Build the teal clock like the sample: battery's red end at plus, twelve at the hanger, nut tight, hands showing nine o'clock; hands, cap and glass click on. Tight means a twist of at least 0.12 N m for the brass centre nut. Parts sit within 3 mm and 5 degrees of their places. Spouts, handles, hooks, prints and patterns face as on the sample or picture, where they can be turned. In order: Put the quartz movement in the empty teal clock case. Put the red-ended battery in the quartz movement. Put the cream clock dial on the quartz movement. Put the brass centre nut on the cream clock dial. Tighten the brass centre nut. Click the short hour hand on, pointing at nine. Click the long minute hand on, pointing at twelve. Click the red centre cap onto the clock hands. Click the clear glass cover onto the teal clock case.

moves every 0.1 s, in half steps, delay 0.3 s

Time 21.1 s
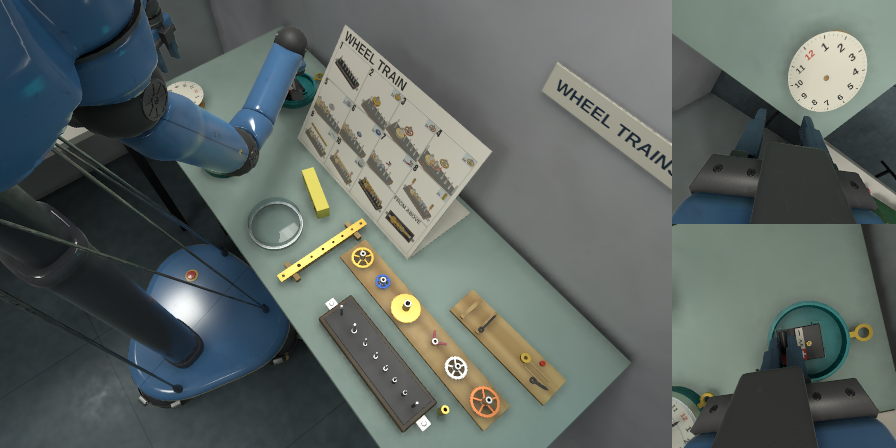C562 R458731482477590537585500553012e447680384 L379723495500600500460500408050e352688423

R500510500
R500506500
R500504498
hold
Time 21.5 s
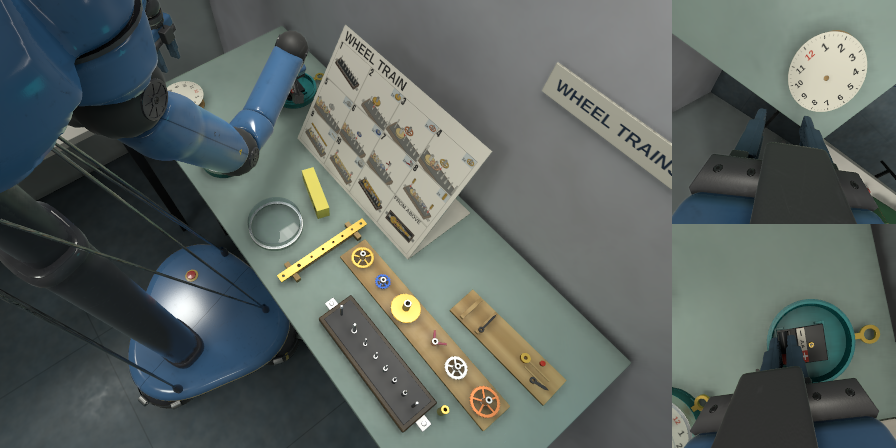C562 R457734482476590536584500555012e447679384 L379723495500600500460500408050e352688423

R500504498
R498504500
R498506500
R500508500
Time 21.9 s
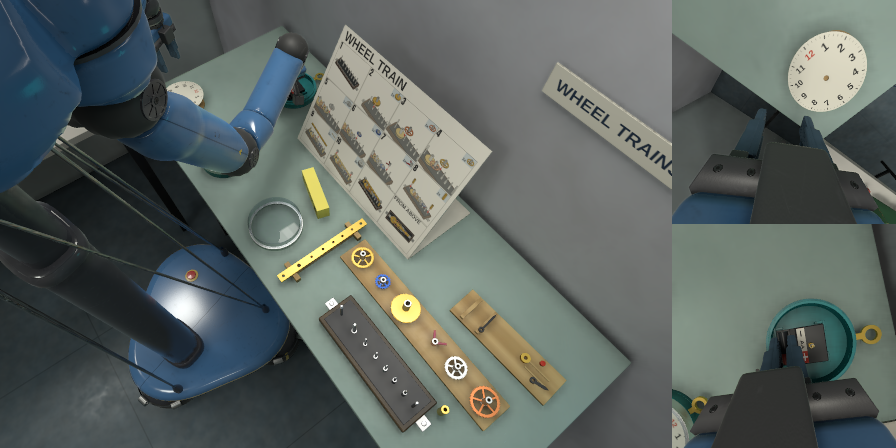C562 R457735482476590537584500555012e447679384 L379723495500600500460500408050e352688423

L500500500
hold
hold
R500508500
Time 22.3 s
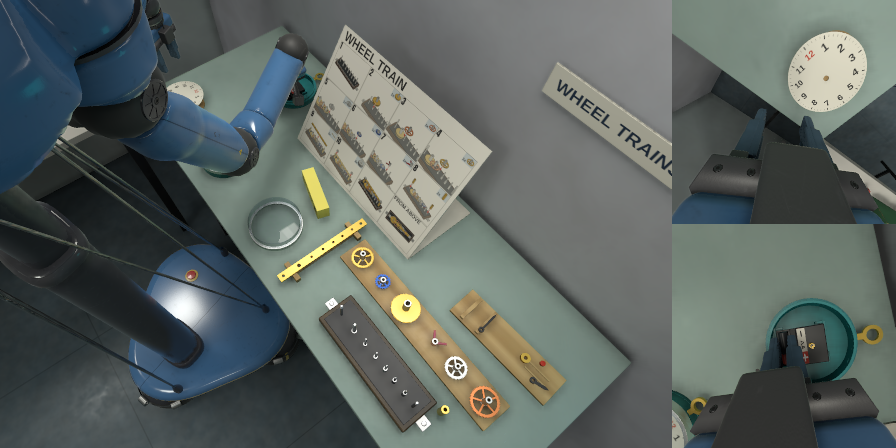C562 R457736482476590537584500555012e447679384 L379723495500600500460500408050e352688423

R500514500
R500518500
R500524500
R500530500
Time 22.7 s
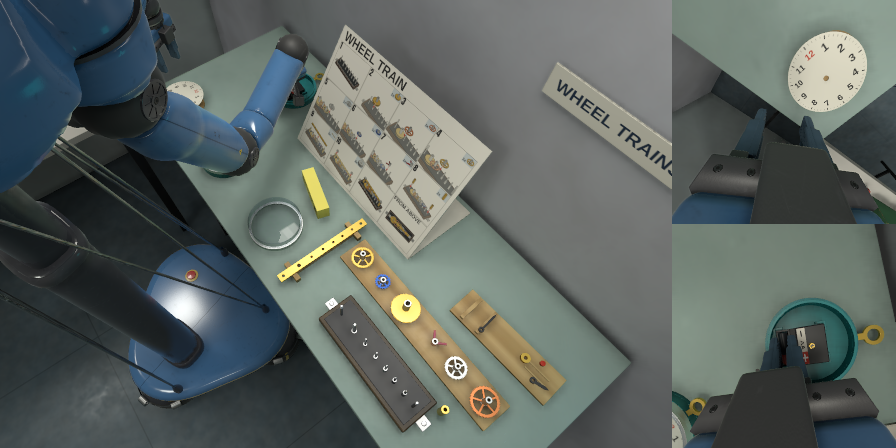C562 R457736482476590537584500555012e447679384 L379723495500600500460500408050e352688423

R500534500
hold
hold
R500520498
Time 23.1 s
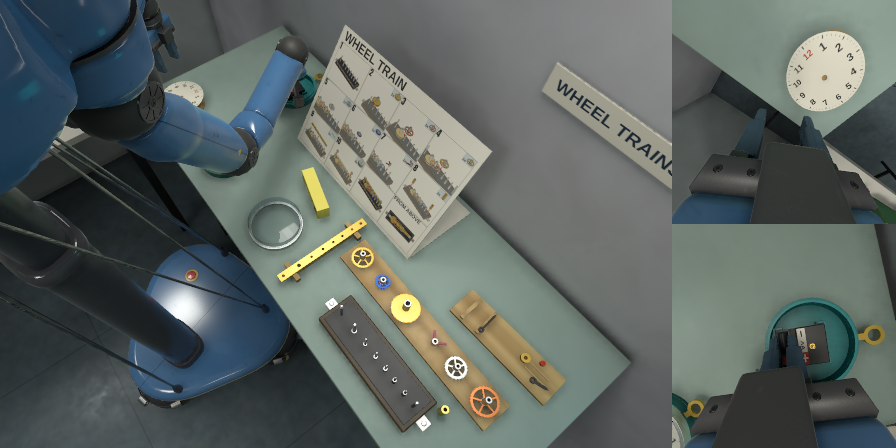C562 R457737482476589538584499555012e447679385 L379723494500600501460501408050e352688423

R500510498
R500502498
R500496500
R500494500
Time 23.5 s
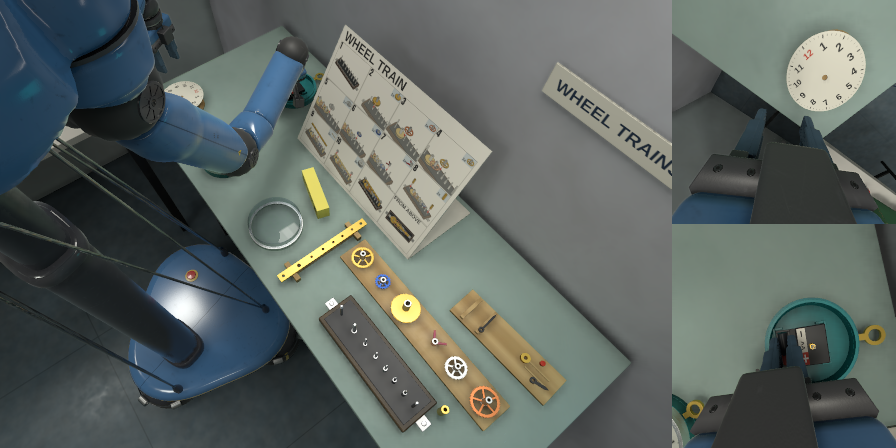C562 R457737482476589538584499555012e447679384 L379723494500600500460500408050e352688423

hold
hold
hold
hold
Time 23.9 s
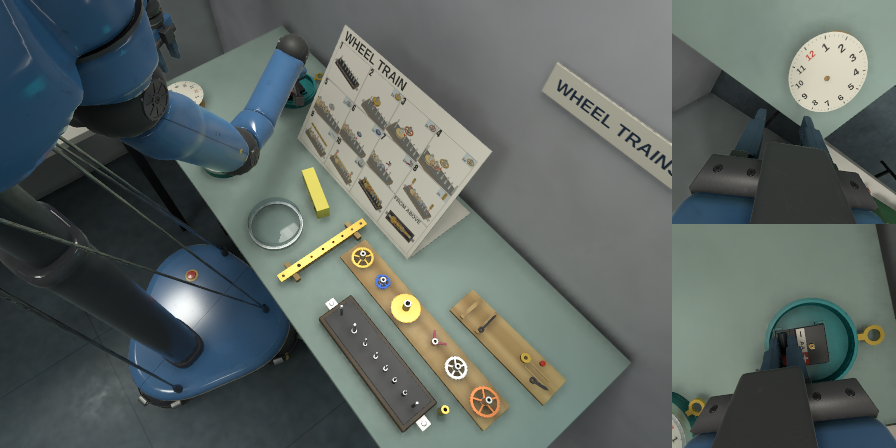C562 R457736482476590536584500555012e447679385 L379723495500600500460500408050e353688423

R500502498
hold
R502502498
R502504498
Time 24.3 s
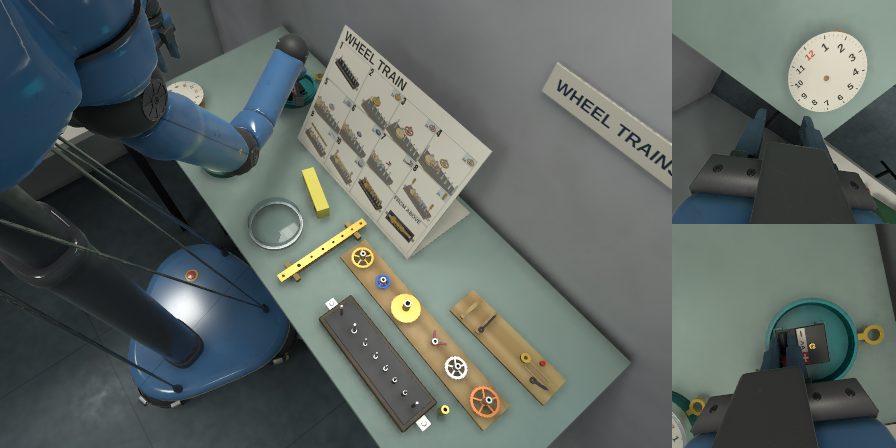C562 R457736482476590537584500555012e447679384 L379723495500600500460500408050e352688423

R500506500
R500510498
R500516498
R500524498
